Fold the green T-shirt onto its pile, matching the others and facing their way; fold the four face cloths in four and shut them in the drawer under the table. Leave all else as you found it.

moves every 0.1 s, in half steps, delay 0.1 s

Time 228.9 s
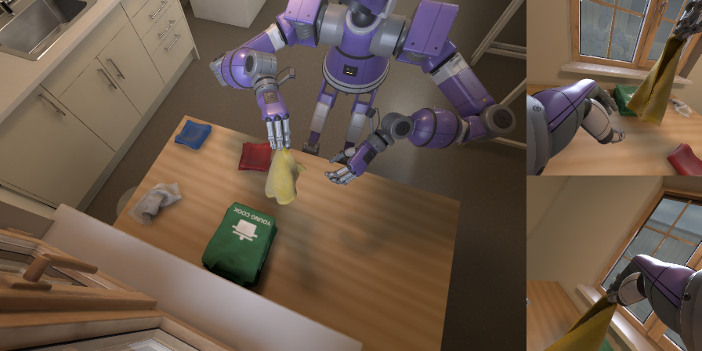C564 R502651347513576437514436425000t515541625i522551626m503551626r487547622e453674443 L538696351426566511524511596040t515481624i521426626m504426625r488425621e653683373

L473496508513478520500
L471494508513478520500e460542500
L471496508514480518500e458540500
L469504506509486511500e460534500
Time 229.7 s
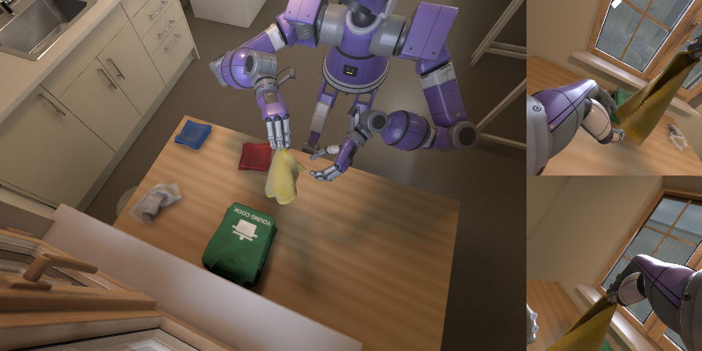C564 R502652347513577437514436425000t515541625i522551626m503551626r487547622e453674443 L524697353413550502503500600040t515481624i521426626m504426625r488425621e637697373

hold
L500502500
hold
hold
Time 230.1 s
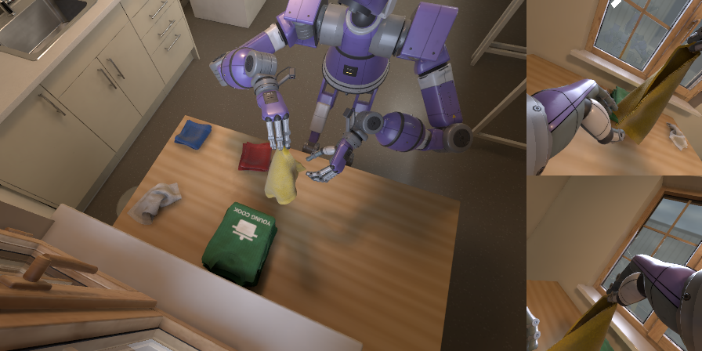C564 R502651347513576437515436425000t515541625i522551626m503551626r487547622e453674443 L523697353413550502503500600040t515481624i521426626m504426625r488425621e637697373

hold
Ri496471484
hold
hold
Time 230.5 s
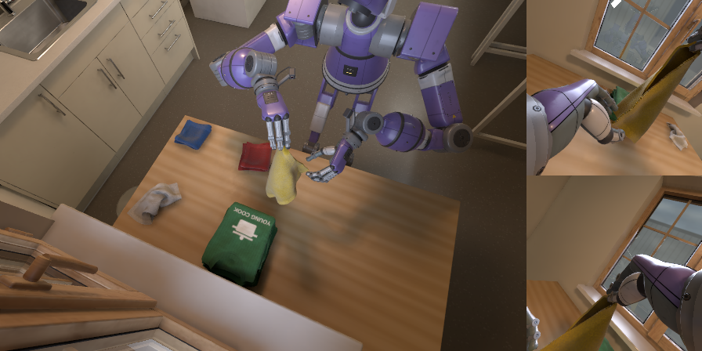C564 R502651347513576437515436425000t515541625i522552626m503551626r487547622e453674443 L523697353413550502503500600040t515481624i521426626m504426625r488425621e637697373

hold
hold
hold
L490504499
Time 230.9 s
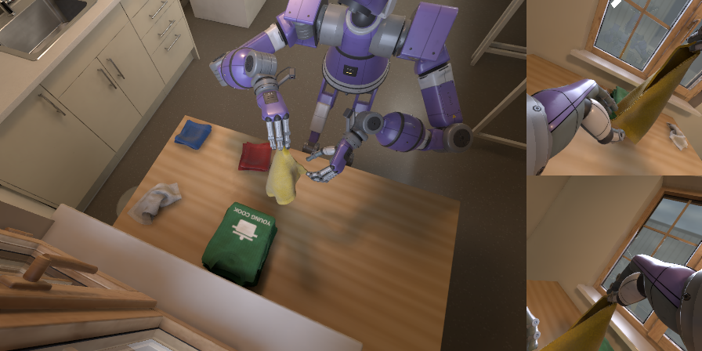C564 R502651347513576437515436425000t515542625i522552626m503551626r487547622e453674443 L523697353413550502503500600040t515481624i521426626m504426625r488425621e637697373

L482508498
L478510499
L478510499
L480510499
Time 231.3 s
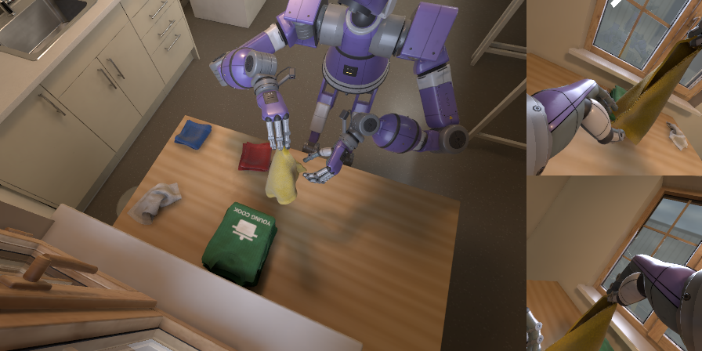C564 R502651347513576437514436425000t515542625i522552626m503551626r487547622e453674443 L519699353414550502503500600040t515481624i521426626m504426625r488425621e632699373

L480508499
L486506498
hold
hold
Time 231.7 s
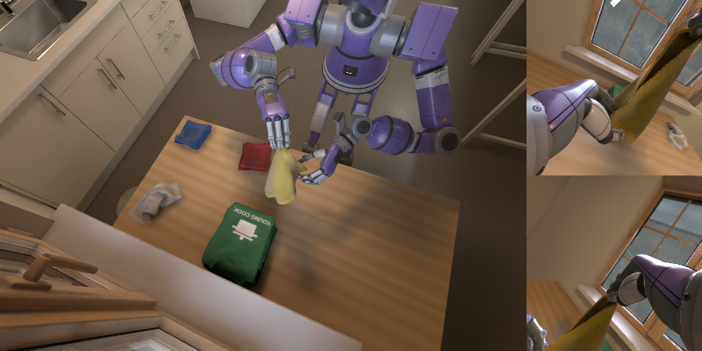C564 R502651347513576437514436425000t515542625i522552626m503551626r487547622e453674443 L516701353413550502503500600040t515481624i521426626m504426625r488425621e629700373

hold
Lt500494500i500506500m500505500r500505500
hold
Li500506500m500505500r500505500
